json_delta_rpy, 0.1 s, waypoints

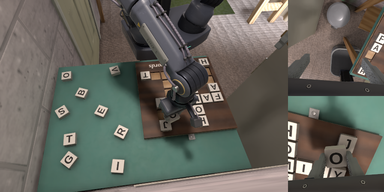R 536 -245 75, 0 -1 -100, 6 -100 1, 41. L 501 200 245, 0 0 -100, 0 -100 0, 110. Base. Camera 697 -434 615, -44 20 -88, 38 92 1

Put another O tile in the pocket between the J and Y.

{"right": {"position": {"x": -33.5, "y": -15.0, "z": -21.7}, "rotation": {"roll": 0.0, "pitch": 0.0, "yaw": -18.2}, "grip": 0.30}, "left": {"position": {"x": 0.2, "y": 0.0, "z": -0.1}, "rotation": {"roll": 0.0, "pitch": -0.1, "yaw": 0.0}}, "base": {"forward": 0.0, "left": 0.1, "turn_left": 0.0}}
